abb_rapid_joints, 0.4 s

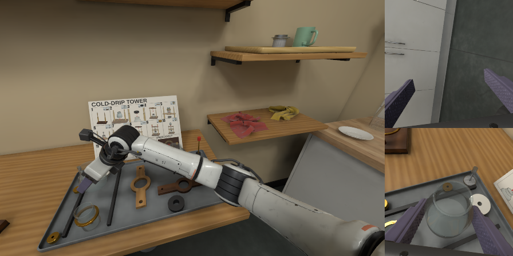R joints 63 2 -56 70 -129 65 1, 620 132 975, 41 54 -73, 80 -60 1, 79. L joints -54 4 -25 45 104 -43 -84, -319 -28 601, -19 -84 -50, -20 54 -82, 128. Torso joints 387. Base. Head -24 30. Camera 153 -37 1381, 79 -36 -50, -41 -91 0
T_ROB_R: MoveAbsJ [63.5,1.5,-56.0,70.5,-129.2,65.5,1.1], vmax, fine, tool0;
T_ROB_R: g_MoveTo 79.4;
T_ROB_L: MoveAbsJ [-53.8,4.5,-25.2,45.4,104.5,-43.5,-83.5], vmax, fine, tool0;
T_ROB_L: g_MoveTo 128.0;
Set_torso [386.8];
Set_base [0.0,0.0,0.0];
Set_head [-24.3,29.8];

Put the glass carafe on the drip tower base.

T_ROB_R: MoveAbsJ [66.2,4.4,-56.1,93.8,-139.5,84.6,31.1], vmax, fine, tool0;
T_ROB_R: g_MoveTo 69.4;
Set_head [-24.2,29.9];
